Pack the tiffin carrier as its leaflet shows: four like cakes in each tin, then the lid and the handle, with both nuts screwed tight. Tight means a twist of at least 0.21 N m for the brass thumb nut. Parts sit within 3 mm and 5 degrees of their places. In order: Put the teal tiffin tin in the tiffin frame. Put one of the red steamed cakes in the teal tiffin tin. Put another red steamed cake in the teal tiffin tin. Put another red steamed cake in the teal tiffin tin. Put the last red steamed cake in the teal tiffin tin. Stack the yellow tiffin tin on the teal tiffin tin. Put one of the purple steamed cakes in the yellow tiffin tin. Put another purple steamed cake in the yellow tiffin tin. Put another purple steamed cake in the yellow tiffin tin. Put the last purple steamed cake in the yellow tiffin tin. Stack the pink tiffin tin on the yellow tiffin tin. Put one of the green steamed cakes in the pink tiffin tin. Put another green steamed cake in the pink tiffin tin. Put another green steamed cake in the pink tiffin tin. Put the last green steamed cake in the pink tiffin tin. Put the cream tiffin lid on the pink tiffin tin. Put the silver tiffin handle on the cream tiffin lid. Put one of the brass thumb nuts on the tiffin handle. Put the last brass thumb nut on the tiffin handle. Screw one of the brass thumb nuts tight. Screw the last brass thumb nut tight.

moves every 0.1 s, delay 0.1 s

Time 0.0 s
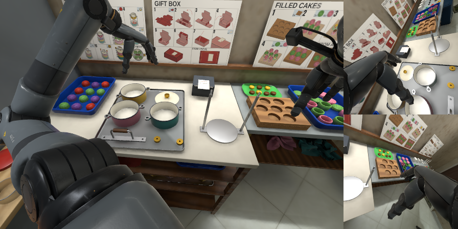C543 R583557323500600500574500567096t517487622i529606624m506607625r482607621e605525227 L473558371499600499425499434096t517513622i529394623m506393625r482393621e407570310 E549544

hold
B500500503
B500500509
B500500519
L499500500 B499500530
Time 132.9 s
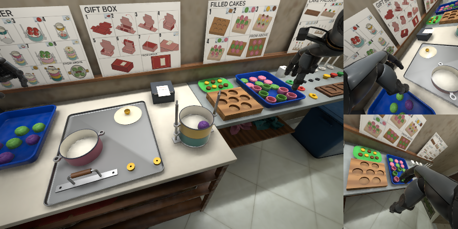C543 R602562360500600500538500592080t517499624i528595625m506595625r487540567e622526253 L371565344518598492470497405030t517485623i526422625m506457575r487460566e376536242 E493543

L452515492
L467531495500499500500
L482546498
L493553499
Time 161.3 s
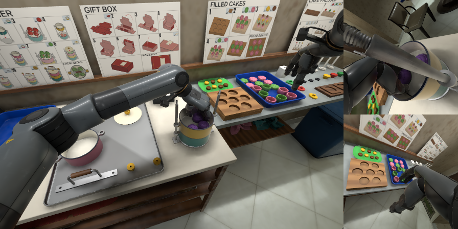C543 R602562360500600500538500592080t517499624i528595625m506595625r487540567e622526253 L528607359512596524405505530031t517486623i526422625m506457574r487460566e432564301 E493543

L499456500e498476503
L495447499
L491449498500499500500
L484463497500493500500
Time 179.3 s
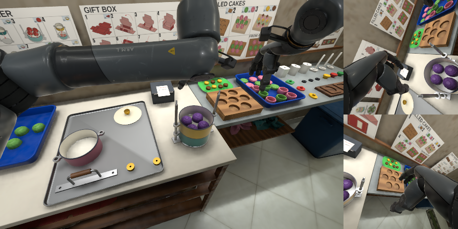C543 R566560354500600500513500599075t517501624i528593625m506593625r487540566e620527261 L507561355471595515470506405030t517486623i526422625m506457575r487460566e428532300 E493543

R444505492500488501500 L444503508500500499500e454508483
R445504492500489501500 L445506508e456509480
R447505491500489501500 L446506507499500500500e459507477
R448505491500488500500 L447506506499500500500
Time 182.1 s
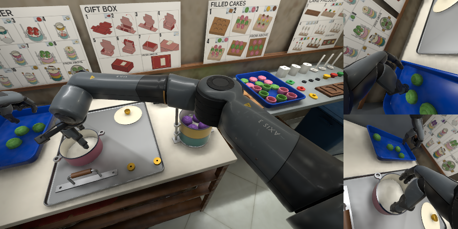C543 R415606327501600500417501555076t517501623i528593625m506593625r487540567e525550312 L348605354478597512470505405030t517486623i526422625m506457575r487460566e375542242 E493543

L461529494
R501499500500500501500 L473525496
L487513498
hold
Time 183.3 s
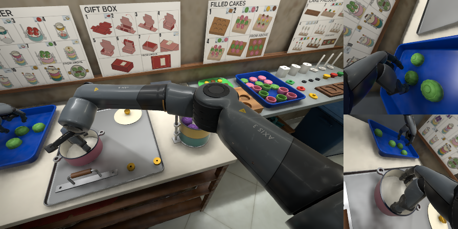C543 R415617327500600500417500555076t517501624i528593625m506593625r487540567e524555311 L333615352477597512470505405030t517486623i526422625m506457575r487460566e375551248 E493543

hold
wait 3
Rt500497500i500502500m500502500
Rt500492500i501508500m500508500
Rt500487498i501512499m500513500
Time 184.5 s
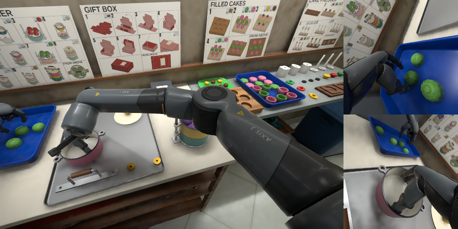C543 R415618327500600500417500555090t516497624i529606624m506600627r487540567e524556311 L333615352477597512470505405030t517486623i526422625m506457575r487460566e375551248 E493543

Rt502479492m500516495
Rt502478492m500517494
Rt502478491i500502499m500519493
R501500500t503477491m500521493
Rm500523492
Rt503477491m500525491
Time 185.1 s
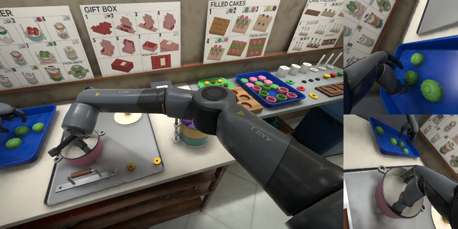C543 R415618327500600501417499555088t516496624i529603624m506598627r487540567e524556311 L333615352477597512470505405030t517486623i526422625m506457575r487460566e375551248 E493543

Rt503476491m500526491
Rm500527490
Rt504474491m500528490
Rt503472490m500527490
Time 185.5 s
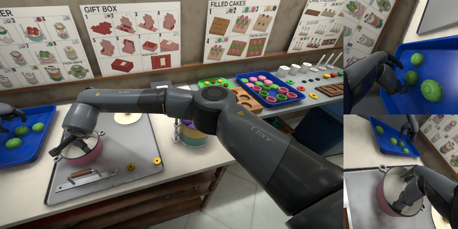C543 R415618327500600500417500555087t517499625i529603624m506602625r487540567e524556311 L333615352477597512470505405030t517486623i526422625m506457575r487460566e375551248 E493543

Rt503470489m500527490
Rt503468488
Rt503466487m500527489
Rt503465486
Rt503464485
Rt503463485m500528488
Rt503463484
Rt503462484m500529488
Rt503461483
Rt503460482m500530487
Rt503459481
Rt503458480
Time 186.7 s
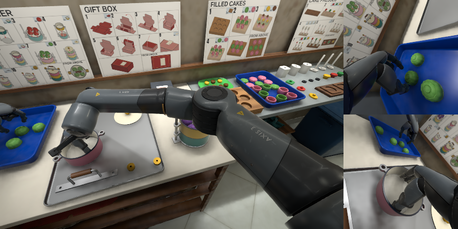C543 R415618327500600500417500555088t518499625i529603624m506604626r487540567e524556311 L333615352477597512470505405030t517486623i526422625m506457575r487460566e375551248 E493543

Rm500531486
Rt504458479
Rt504457478
Rm500532486
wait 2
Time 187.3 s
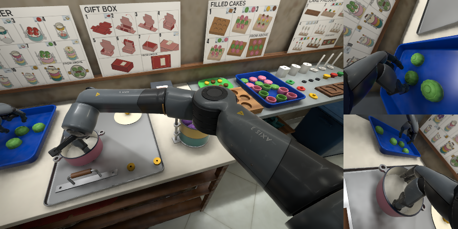C543 R415618327500600500417500555089t518498625i529603624m506604626r487540567e524556311 L333615352477597512470505405030t517486623i526422625m506457575r487460566e375551248 E493543

hold
Rt504458479m500533486
hold
Rt504458479
Rt504458479
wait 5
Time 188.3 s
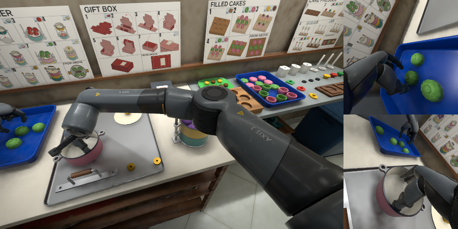C543 R415618327500600500417500555089t518498625i529603624m506603626r487540567e524556311 L333615352477597512470505405030t517486623i526422625m506457575r487460566e375551248 E493543

hold
Ri500503499
Rm500534485
hold
R500496500
R500483500
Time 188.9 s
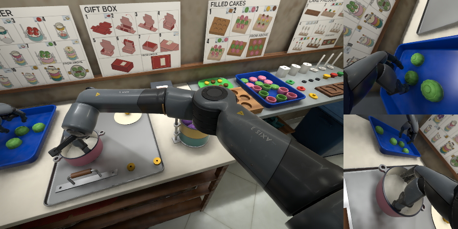C543 R415618327500600500417500555090t518498625i529606623m506603626r487540567e524556311 L333615352477597512470505405030t517486623i526422625m506457575r487460566e375551248 E493543

R501468500
R506459501
R513457502500501500500
R526461505500503500500
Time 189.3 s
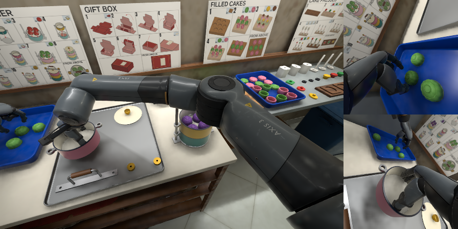C543 R417605327500600501417499555090t518497625i529606623m506603626r487540567e526550312 L333615352477597512470505405030t517486623i526422625m506457575r487460566e375551248 E493543

R536465507500505500500
R542467508499505500500
R543467507499505499500t505459479
R543468507500505499500
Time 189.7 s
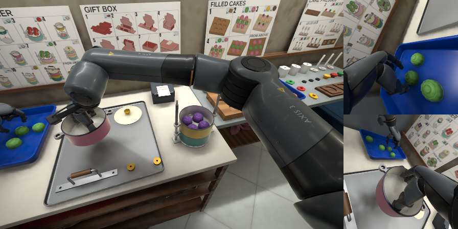C543 R432589330499600501421499561090t518497625i529606623m506603626r487540567e540541316 L333615352477597512470505405030t517486623i526422625m506457575r487460566e375551248 E493543

R542468507500505499500
R542468508499504499500e538489498
R542468508499504500500e537491496
R543470508500505500500t504459479e536491494 Le501496502
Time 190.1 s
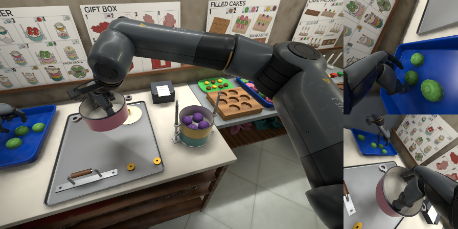C543 R450575334499600501425499566090t518497625i529606623m506603626r487540567e557535316 L333615352477597512470505405030t517486623i526422625m506457575r487460566e375551248 E493543

R544472508500505499500
R546475509499505499500 L500499500
R547477509499506499500
R548480509499506499500
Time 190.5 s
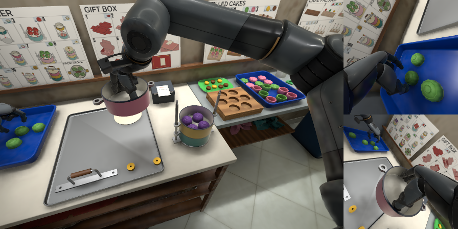C543 R469564338499600501430499572090t518497625i529606623m506603626r487540567e573531313 L333615352477597512470505405030t517486623i526422625m506457575r487460566e375549248 E493543

R550482509499506499500
R551485510500506500500
R551488510500506500500
R552490509499506499500
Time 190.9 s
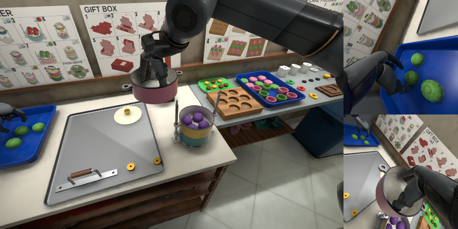C543 R493556342499600501438499578090t518497625i529606623m506603626r487540567e594530303 L333615352477597512470505405030t517486623i526422625m506457575r487460566e375550248 E493543

R552490509499506499500
R551491509500506499500t504459480
R550495509500506500500
R542511507500505500500
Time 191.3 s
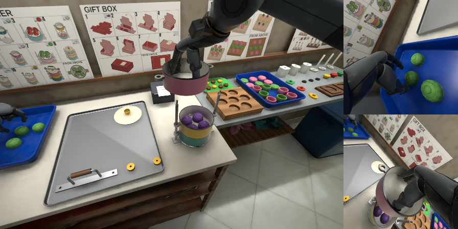C543 R513553346500600501444499583090t519498625i529606623m506603626r487540567e604530294 L333615352477597512470505405030t517486623i526422625m506457575r487460566e375550248 E493543

R531529506500503499500
R517541504t503458479e513506484
R505543501e508506491
R500529499
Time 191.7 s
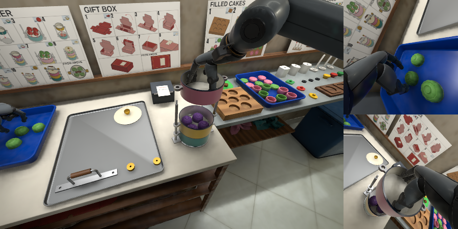C543 R524566349500600501447499585090t519498625i529606623m506603626r487540567e613533284 L333615352477597512470505405030t517486623i526422625m506457575r487460566e375550248 E493543

R500512499t503458478
R500502500500501500500
hold
hold
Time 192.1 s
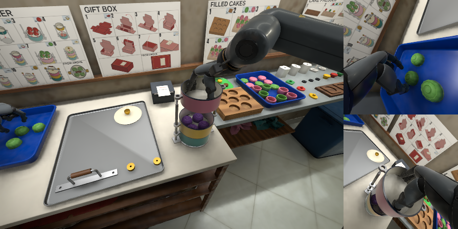C543 R524572349500600501448500585091t518497625i529606623m506603626r487540567e614534283 L333615352477597512470505405030t517486623i526422625m506457575r487460566e375550248 E493543

Rt503459479
R500500500
R499502500501499501500
R499505501502498502500t503459480
R499508501
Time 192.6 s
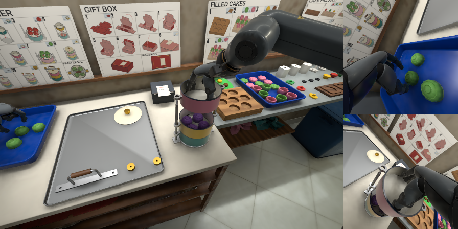C543 R524573349499600502447498585091t519498625i529606623m506603626r487540567e614534283 L333615352477597512470505405030t517486623i526422625m506457575r487460566e375550248 E493543

R500511500t503460480
R500512499
R500511499
R500508500t503460481
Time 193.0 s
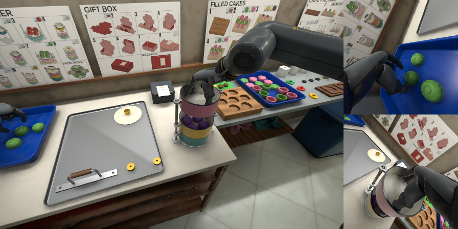C543 R524577349499600502447497584091t519497625i529606623m506603626r487540567e614536282 L333615352477597512470505405030t517486623i526422625m506457575r487460566e375550248 E493543

R500504500t503461481
R500502500m500533485
R500502499
R500501499t503460481
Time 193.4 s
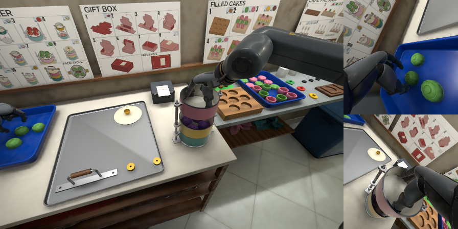C543 R524580349499600502447497585091t518497625i529606623m506602626r487540567e615536283 L333615352477597512470505405030t517486623i526422625m506457575r487460566e375550248 E493543

Rt502460480
hold
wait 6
Rt502461481
R500501500
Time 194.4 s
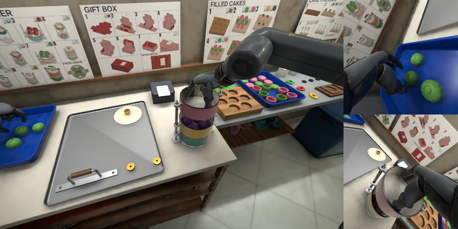C543 R524580349499600502447497585091t518497625i529606623m506603626r487540567e615536282 L333615352477597512470505405030t517486623i526422625m506457575r487460566e375550248 E493543

R500513500501500500500
R500528499
R501527499
R501515499
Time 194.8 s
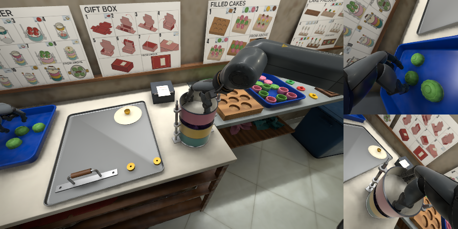C543 R524588349499600503447497585090t518497625i529606623m506603626r487540567e615538283 L333615352477597512470505405030t517486623i526422625m506457575r487460566e375549248 E493543

R500507499t502460480
R500506499
R500504499
hold
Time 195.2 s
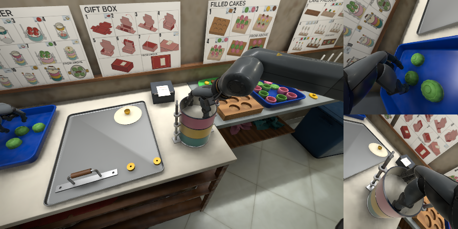C543 R524592349498600503447497585091t518497625i529606623m506603626r487540567e615539283 L333615352477597512470505405030t517486623i526422625m506457575r487460566e375549248 E493543

R500500499
Rt502461481
R500500499500500500500t501475490i500498500m500523491
Rt499495497i499493501m500502497
Rt499498499i499491501m500499499
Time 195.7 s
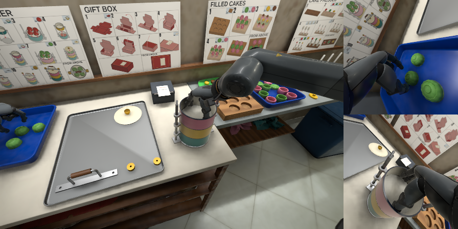C543 R524592349499600503447497585090t518497625i529605624m506602626r487540567e615539283 L333615352477597512470505405030t517486623i526422625m506457575r487460566e375550248 E493543

Rt499507501i500499501m500499500r500500499
Rt500520501i500495501m500493501r500500497
Rt501532499i499489502m500486500
Rt501527497i499487503m500486500r500500497
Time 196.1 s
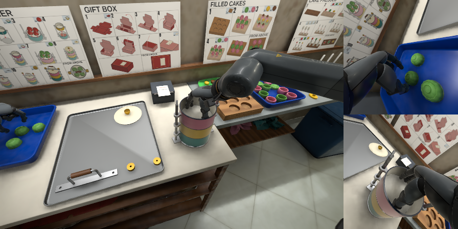C543 R524592349498600503447497585075t517507626i528597626m506599625r487540565e615540283 L333615352477597512470505405030t517486623i526422625m506457575r487460566e375550248 E493543

Rt499479497i501508497m500502499r500500502
Rt499471499i501509497r500500503
Rr500500503
Ri500500499m500502500
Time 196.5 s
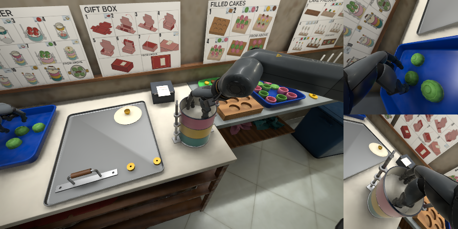C543 R524592349498600503447497585070t517507625i528595626m506593625r487540565e615540283 L333615352477597512470505405030t517486623i526422625m506457575r487460566e375550248 E493543

hold
R500498500i500499500 L500500500t500501500i500498500
R500482500t500498499 L500507500
R501462500t500498499 L501516500
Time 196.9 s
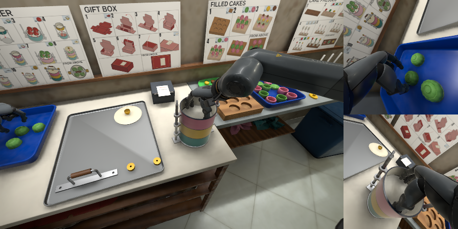C543 R524592349498600503447497585079t517500624i528595625m506595625r487540566e615539283 L333615352477597512470505405030t517486623i526422625m506457575r487460566e375550248 E493543

R511455504500504500500 L501519500
R523460510500509500500 L499516499
R521475509500507500500 L500510500
R509491504t500501501
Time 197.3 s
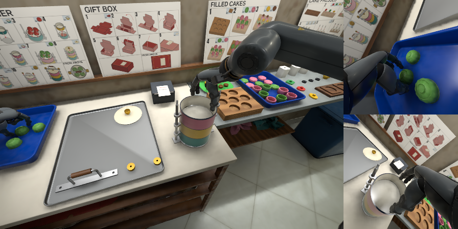C543 R529575351499600503453496588081t517498623i528595625m506595625r487540566e616535280 L333622352478597512470505405032t517486623i527420625m506457575r487460566e376553250 E493543

hold
R499500500t500501500
hold
hold
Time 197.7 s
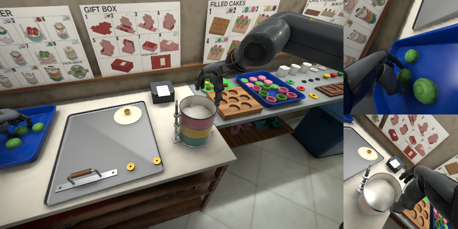C543 R531573352499600503454496589080t517499624i528595625m506595625r487540566e616534279 L333623352477597512470505405032t516486623i527420625m506457575r487460566e376553250 E493543

R520490508499508500500t500504500i500496500m500496500 Lt500495500i499504500
R539481517499515500500t500509500i499490500m500490500
R547477519500516500500t500513500i499488500m500488500 Lt500495500i499505500
R548478517500517500500t500512500i499489500m500488500 Lt500501500i500501500
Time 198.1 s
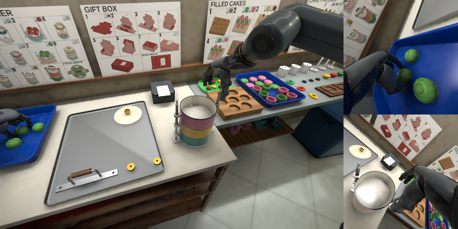C543 R539569356499600502465497594071t517503623i528590625m506591625r487540566e617533276 L333623352477597512470505405027t516483623i526423625m506457575r487460566e376553250 E493543

R549480514499517499500t500501500i500498500m500497500 Lt501497500i500503500m500500499r500500499
R550482512499517499500t500504500i500498500m500498500r500500499 Lt501496500i500504500m500500497r500500497
R551485507499518499500t500501500i500498500m500497500r500500501 Lt501495500
R553487503500519500500t500504500i500495500m500495500 Lt500495499i500504499m500500497r500500497
